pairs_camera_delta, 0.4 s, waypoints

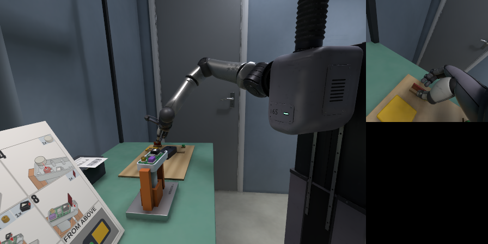R -131 99 932, -37 89 27, 18 -22 96, 17, tips 12 25 105, 20 54 105, 5 55 105, -8 34 55. Base. Camera 329, -4 -98 -21

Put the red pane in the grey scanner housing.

position x=-2 y=+5 z=+2 rotation rx=-0.1 ry=-0.1 rz=+0.1 grip=+1 thumb thumb_x=+0 thumb_y=+0 thumb_z=+0 index index_x=+0 index_y=+0 index_z=+0 middle middle_x=+0 middle_y=+0 middle_z=+0 ring ring_x=+0 ring_y=-1 ring_z=+0
